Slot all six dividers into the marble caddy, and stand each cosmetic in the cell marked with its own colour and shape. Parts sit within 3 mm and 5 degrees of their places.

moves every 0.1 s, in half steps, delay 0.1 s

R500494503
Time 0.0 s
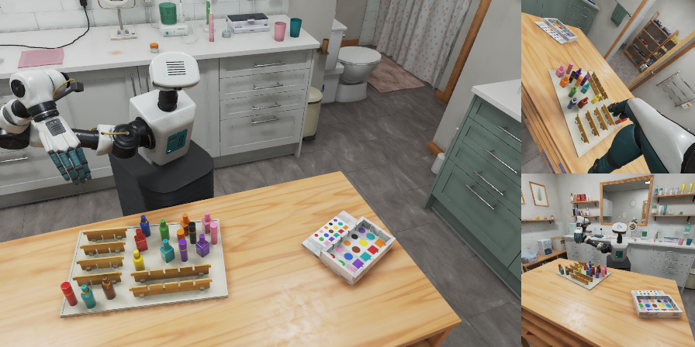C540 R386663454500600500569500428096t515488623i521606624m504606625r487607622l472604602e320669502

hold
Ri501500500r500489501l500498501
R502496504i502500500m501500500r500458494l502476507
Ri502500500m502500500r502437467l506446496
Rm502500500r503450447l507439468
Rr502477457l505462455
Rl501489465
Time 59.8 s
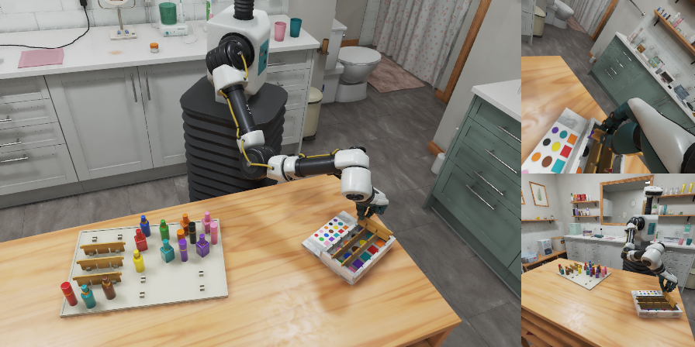C540 R589703455505600501577496563000t515540625i524553626m506554625r490543556l478542551e510676483

R496512505
R496506505500500500500
R499500502503500502500
R500502500505500504500
R502506501505500504500
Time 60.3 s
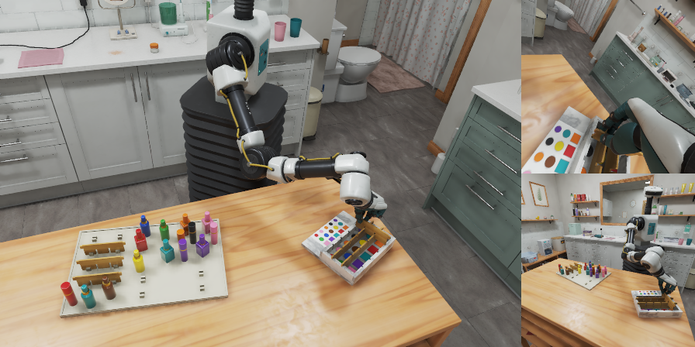C540 R589706455504600502577496563000t515540625i524553626m506554625r490543556l478542551e509676483

R502514501504500505500
R502514501
R499516502503500502500
R499514502502500501500
R499510502
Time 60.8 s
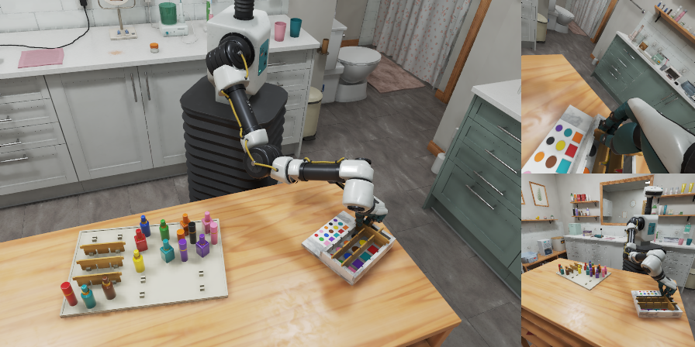C540 R589710455500600506577496563000t515540625i524553626m506554625r490543556l478542551e512675484

R500504503
R498502503
hold
hold
hold
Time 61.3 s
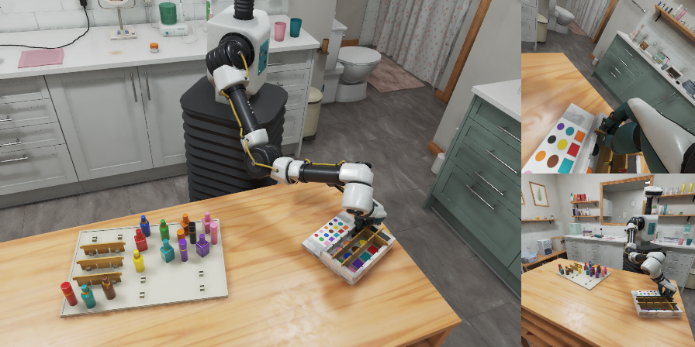C540 R589712455500600506577496563000t515540625i524553626m506554625r490543556l478542551e513675484

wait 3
Rt501509497i499495498m500496498
R500498503t500499500i500499500m500499500
Rt500498500i500502500m500502500
R500496503t500496500i500506501m500504500
R499482502t500493499i499510499m500509500r500499502l500499501
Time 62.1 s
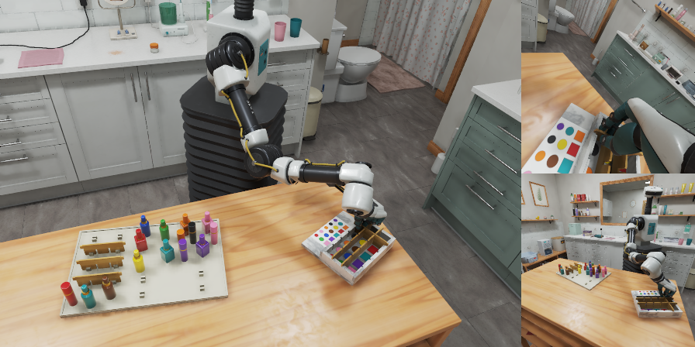C540 R589712455500600506577496563002t514537625i524553627m506555625r490543556l478542551e513675485

R497464500500504500500i500512498m500510500r500498506l501497503
R495436494498512499500t500497499i500507498m500509500r500499504l500499504
R488420486498522499500t501500500i500502499m500503500r500497504l500499503
R481424468498530499500i500498500m500497500r500499505l500501504
R475444454500536500500m500495500
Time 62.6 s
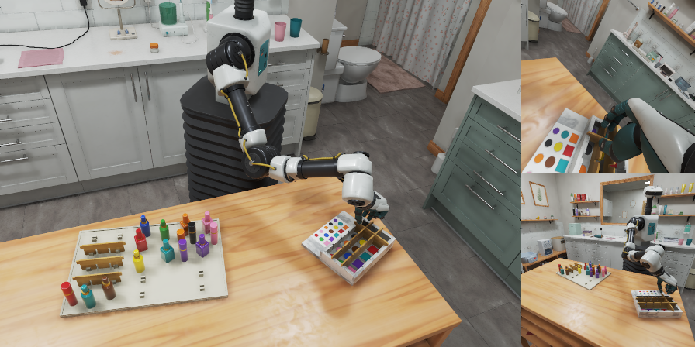C540 R589701453501600505582496557018t515532624i524564625m506567625r490541561l478540555e510674481

R469466442499538502500r500501503
R467482438499538502500r500500502l500500501
R467492438498538499500r500500501
R465494436498540499500l500499501
R465496436497540500500l501499502
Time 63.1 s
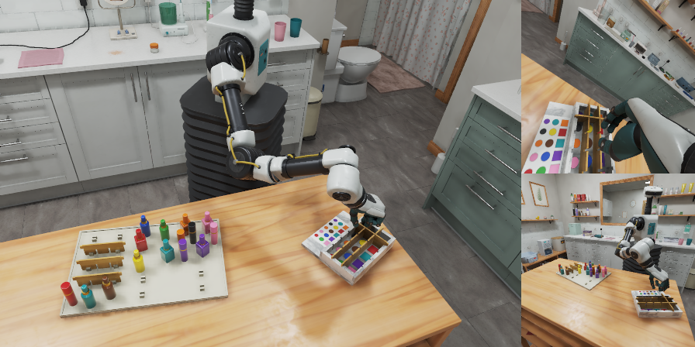C540 R580693436503600504597496524014t515532624i524561625m506562625r490540566l478540558e496669473

R466496435497538500500
R466496435497538500500
R466498435497538500500
R466496435497540500500
R466496435498540499500
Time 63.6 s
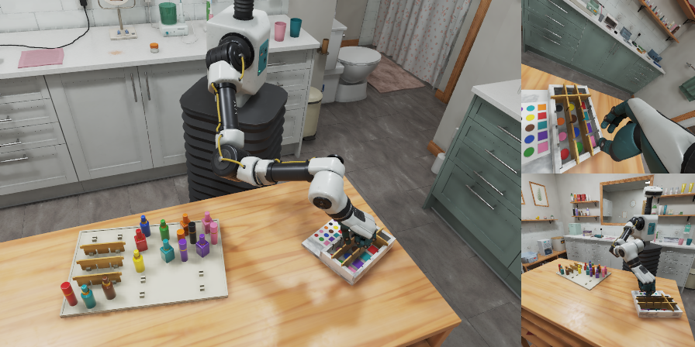C540 R573693420503600502600497492014t515532624i524561625m506562625r490540566l479539560e489666470

R465496436498538499500
R467496438497538500500
R470496443497534500500
R474496451497530500500
R479496464497522500500
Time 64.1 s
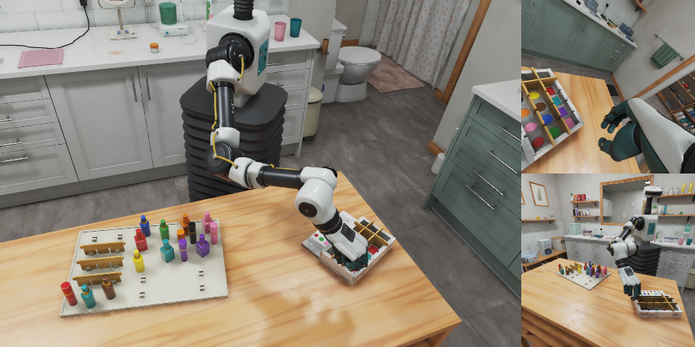C540 R564693402504600499590496457014t515532624i524561625m506562625r490540566l479539560e485663467

R487496478497514500500
hold
R497496500500502500500
hold
hold
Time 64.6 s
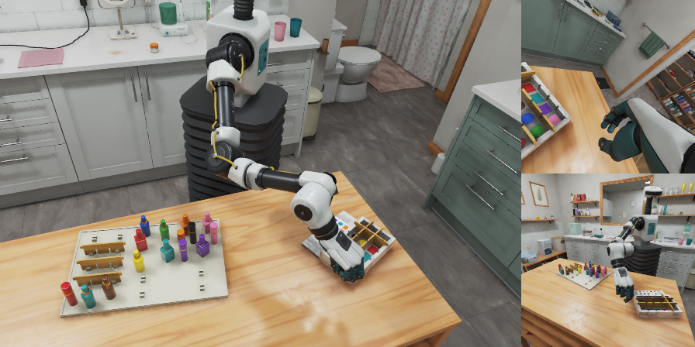C540 R562693397504600498586496449014t515532624i524561625m506562625r490540566l479539560e486663467

hold
B500500498
B499501490
B497501480
B496502468
R496494505 B495503458
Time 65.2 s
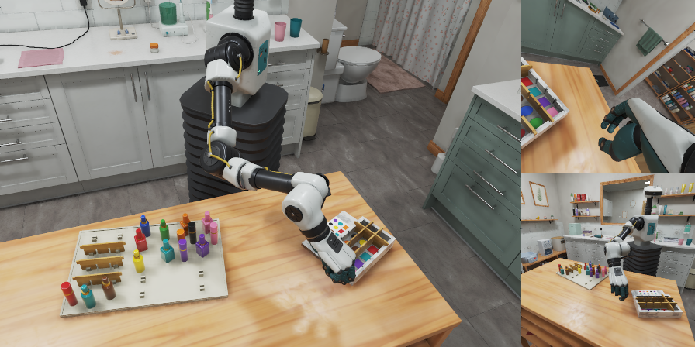C540 R551693394503600498583496445014t515532624i524561625m506562625r490540566l479539560e478663469

B493503449
B492504441
B492505434
B491505429
B490505423
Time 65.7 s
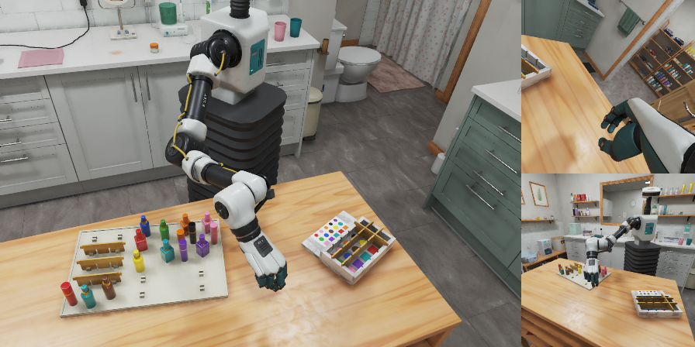C540 R510693390503600498571496429014t515532624i524561625m506562625r490540566l479539560e457663476

B490505421
B490506420
B490506421
B490506421
B491505425
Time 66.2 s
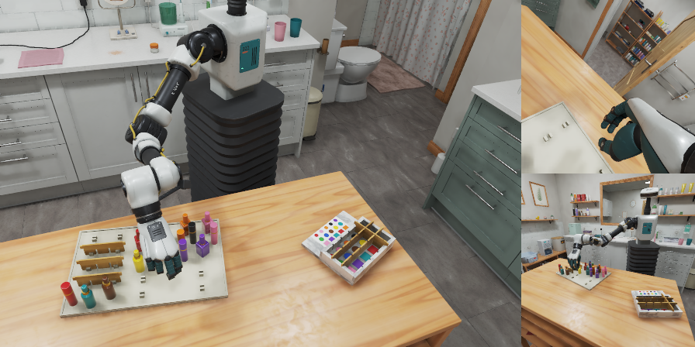C540 R449693399502600497547496412014t515532624i524561625m506562625r490540566l479539560e424663496

B491504430
B492504436
B493504444
B494504452
B495503461
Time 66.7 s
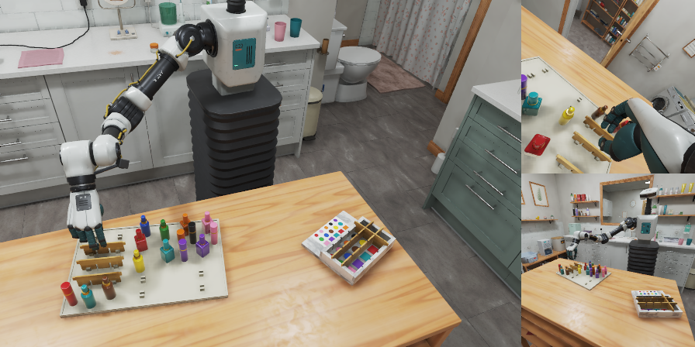C540 R403693419502600496524496403014t515532624i524561625m506562625r490540566l479539560e401663520

B496502471
B498501482
hold
hold
hold
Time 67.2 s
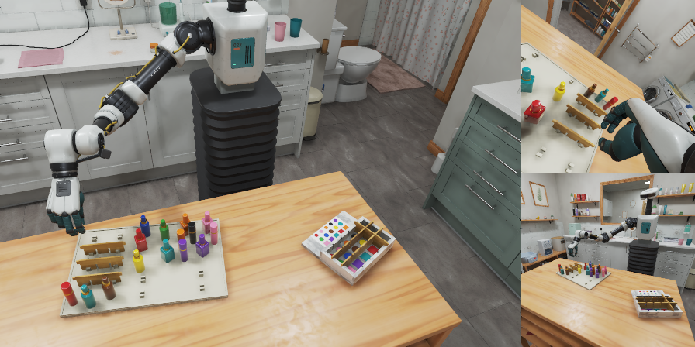C540 R390693427501600496517496402014t515532624i524561625m506562625r490540566l479539560e395663531

hold
hold
hold
hold
hold
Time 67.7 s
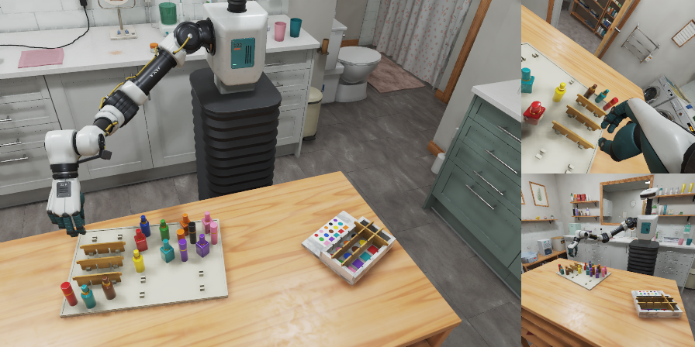C540 R390693427501600496517496402014t515532624i524561625m506562625r490540566l479539560e395663530

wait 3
R499510504
R498528506
R498552506
R499566504
R500566503
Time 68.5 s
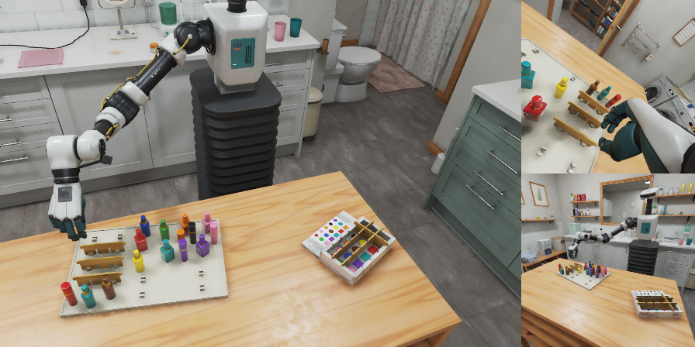C540 R390699428501600496517496402014t515532624i524561625m506562625r490540566l479539560e395665531

R502554504
R500534503499502502500
R502522504
R502508501
hold
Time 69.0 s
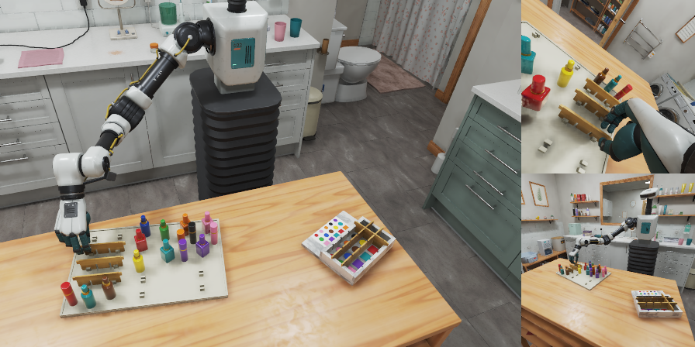C540 R390713428501600496516496401014t515532624i524561625m506562625r490540566l479539560e399669532

hold
R502496504
hold
hold
Rt500505500i500496500m500496500
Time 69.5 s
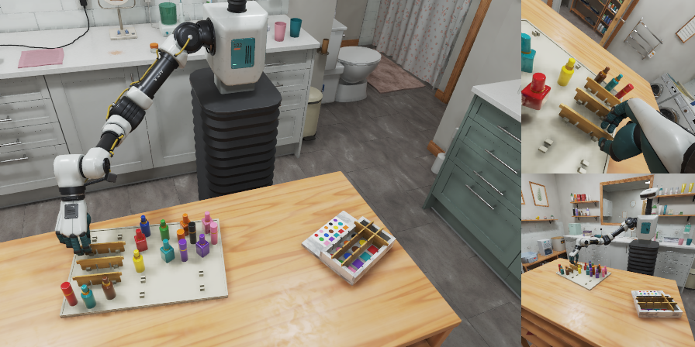C540 R389713428501600496516496401014t515532624i524561625m506562625r490540566l479539560e399670532

hold
Rt500505500i500496500m500496500
Rt500504500i500496500m500496500
Rt500504500i500496500m500496500
Rt500504500i500495500m500496500
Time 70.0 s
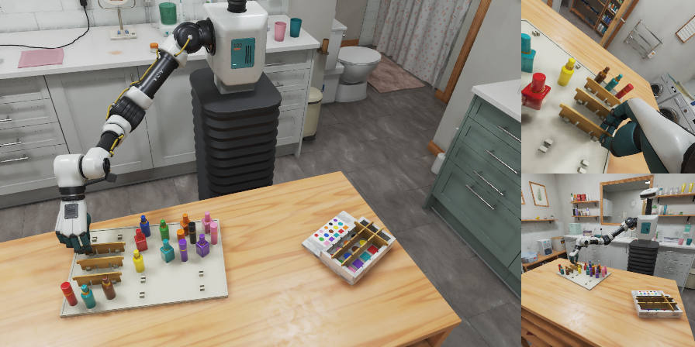C540 R389713428501600496516496401003t515538624i524556625m506556625r490540566l479539560e399670532

Rt500501500i500498500m501500500
Rt500507498i499498499m500498499l500500499
Rt501513495i498496498m500496498r500500497l500500497
Rt501517493i498493497m499493496
R503488502t502515494r500500497l501500497
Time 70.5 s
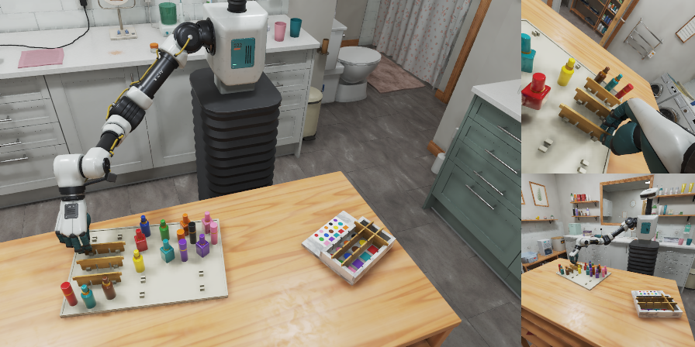C540 R389713428500600496516496401000t515540624i524555625m506555625r490540564l479539558e399669532

R503472502500502500500i498491496m499492496r500500497l501501498
R505448504500508500500i498491497r500500497l501501498
R509422504500514500500t502515494i498492497r500500497l500500498
R524410505500522500500
R544412505500532500500m500493497r500501497l500500498
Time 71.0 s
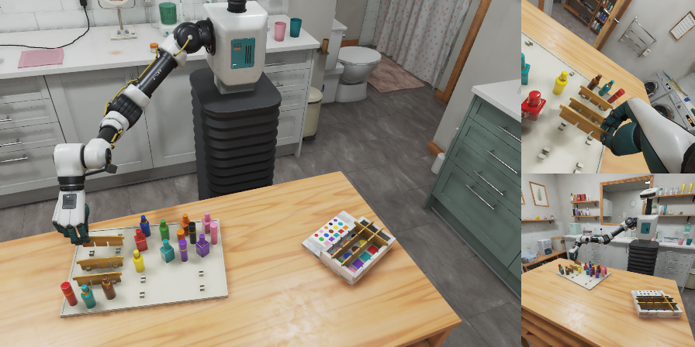C540 R391702428500600496509496401000t515540624i523554625m506554625r490540560l479540554e397668533

R564432505500538500500
R575456506500538500500
R581476505500538500500r499501499l500501498
R584490505500538500500
R586496505500538500500
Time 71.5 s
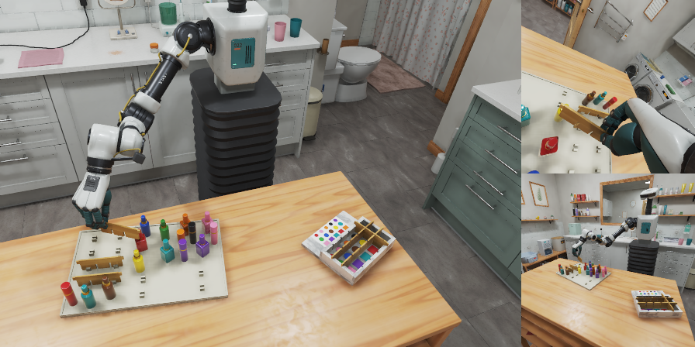C540 R408690429499600496477496403000t515540624i523554625m506555625r490541557l479541552e407673529

R587496507502540501500r500501499l500501499
R587496507502540501500
R584496508500538500500
R585498506500538500500
R582496507500538500500
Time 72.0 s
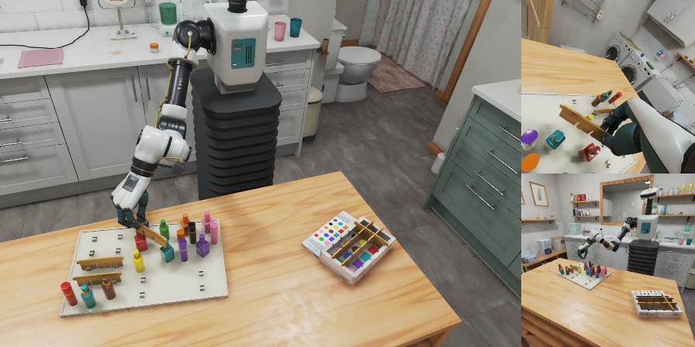C540 R429690430499600497445496417000t515540624i523554625m506555625r490542556l478542551e436680523

R585496506502540501500
R587496507502540501500
R587496507500538500500
R584496508499538502500
R580496507499536502500
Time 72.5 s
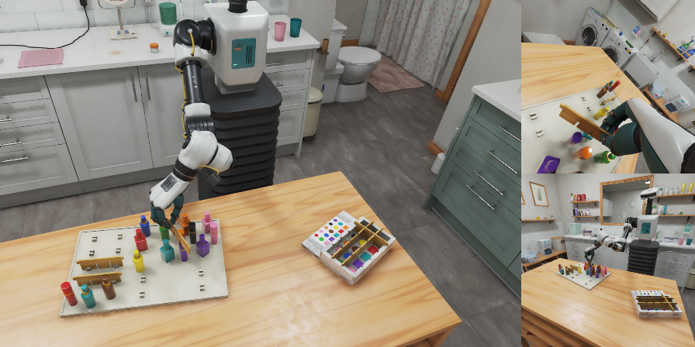C540 R453690431497600498417496444000t515540624i523554625m506554625r490542556l478542551e465675519

R572496507500532500500
R558496506500526500500
R539496504500518500500
R522498504500510500500
hold
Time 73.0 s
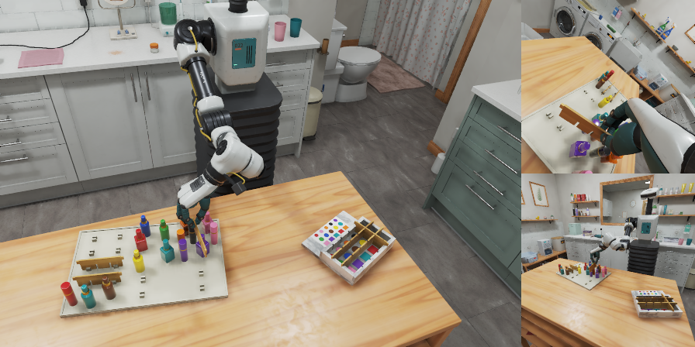C540 R466690432496600498408496461000t515540624i523554625m506554625r490542556l478542551e475668518

hold
R500496503
hold
B500501501
B503507509
B508519523
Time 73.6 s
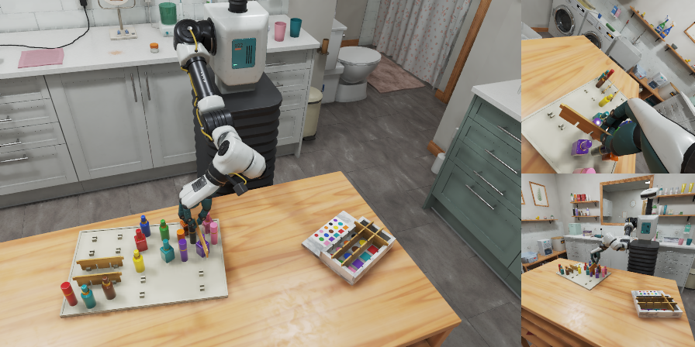C540 R468690432497600498408496461000t515540624i523554625m506554625r490542556l478542551e477667517

B513533540
B516545553
B518553562
B519557566
B519556566
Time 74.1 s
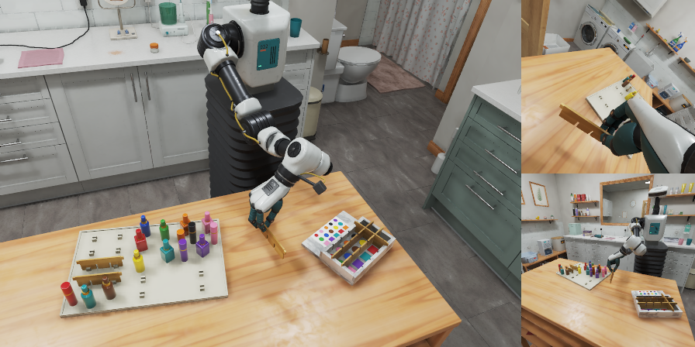C540 R521690432497600498416496446000t515540624i523554625m506554625r490542556l478542551e509667517

B517550560
B514540549
B510529535
B505515518
hold
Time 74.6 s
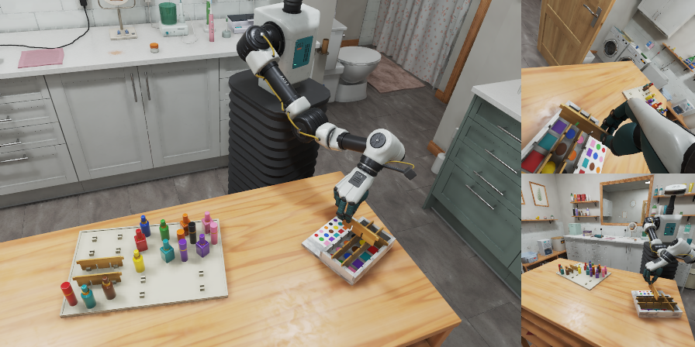C540 R575690442497600497428495431000t515540624i523554625m506554625r490542556l478542551e551668525

Rt501514495r500501499
hold
hold
hold
hold
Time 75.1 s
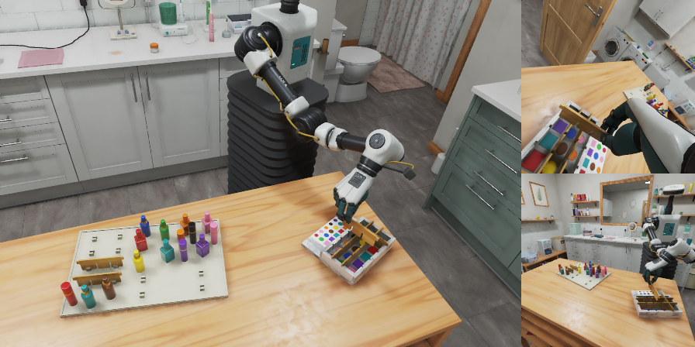C540 R573690441497600497428496431000t515540624i523554625m506554625r490543555l478542550e551667524

hold
hold
R498496503
R500496503
hold
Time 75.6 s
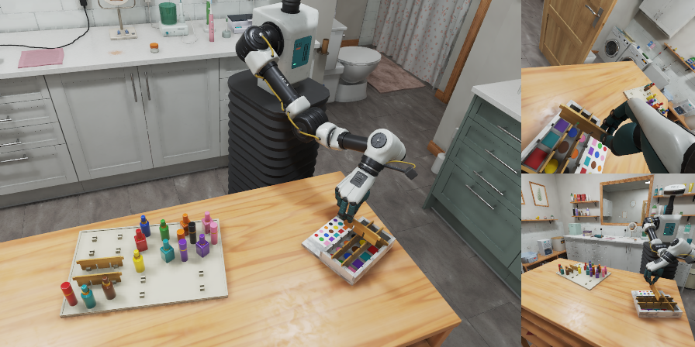C540 R574690441497600497427496431000t515540624i523554625m506554625r490543555l478542550e551667524

hold
hold
hold
R501510506496500499500
R502526507492500497500
R504542508491500496500
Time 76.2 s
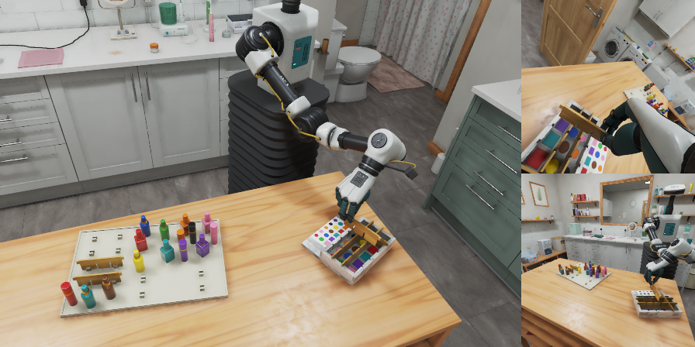C540 R574690441497600496427496431000t515540624i523554625m506554625r490543555l478542550e551668525

R504544505491502496500
R501538506492502497500
R499524504
R500508503
hold
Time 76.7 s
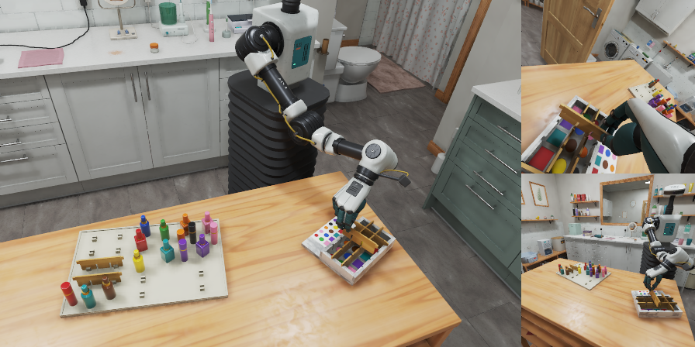C540 R574701442500599490427493432000t515540624i523554625m506554625r490543555l478542550e549674529

hold
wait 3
R500506503
R499514504497500500500
R499518504
R500516503
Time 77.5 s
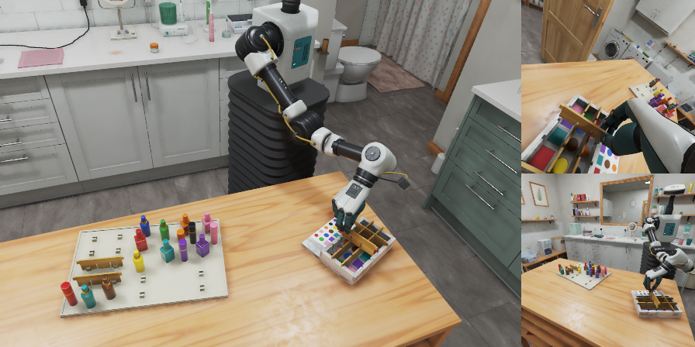C540 R574703442500599490427493432000t515540624i523554625m506554625r490543555l478542550e549674529

R499510504500500500500
R496504505
R499500502503500502500
R502502501505500504500
R503506500505500504500
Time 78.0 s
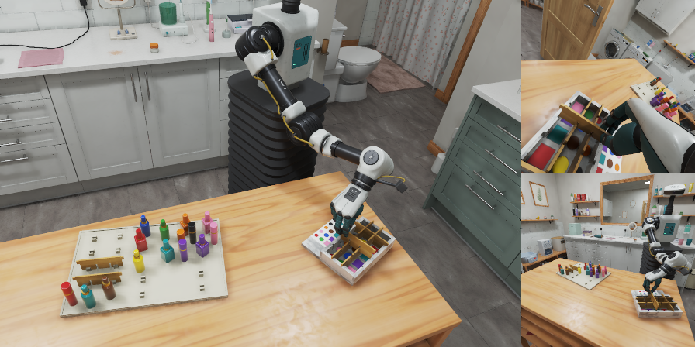C540 R574706442499600491427493432000t515540624i523554625m506554625r490543555l478542550e549674529

R502512501504500505500
R502516501504500505500
R503516502
R502514501
R500508503
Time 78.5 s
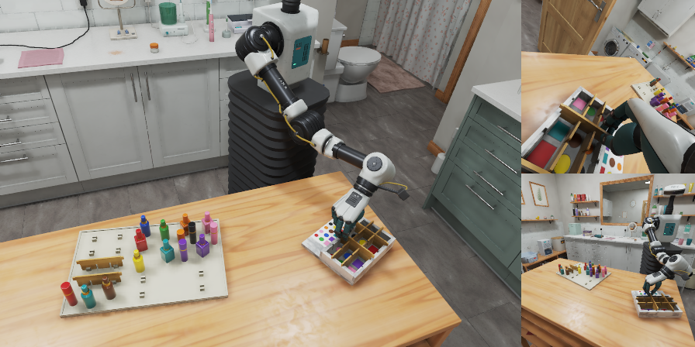C540 R575711442496600494427493432000t515540624i523554625m506554625r490543555l478542550e549673528

R499506504
R500502503
hold
hold
hold
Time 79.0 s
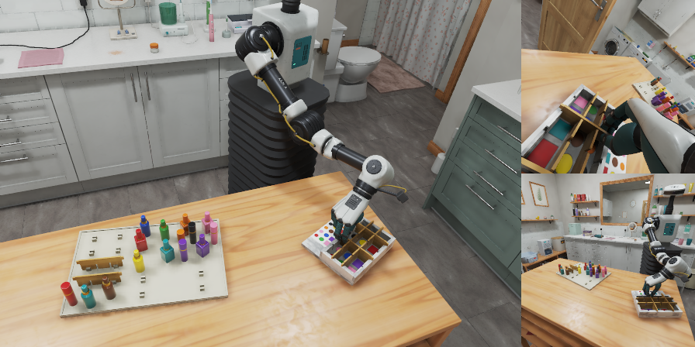C540 R575712442496600494427493432000t515540624i523554625m506554625r490543555l478542550e549673528

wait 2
R500498503t501507498i500496499m500496499
R500500503t500501500i500499500m500499500
Rt500498500i500502500m500502500
R500498503t500496500i500504500m500505500
R500484503500498500500t500494499i500507499m500508500r500499502l500499501
R499464502500494500500i500506500m500508501r500498506l501498505
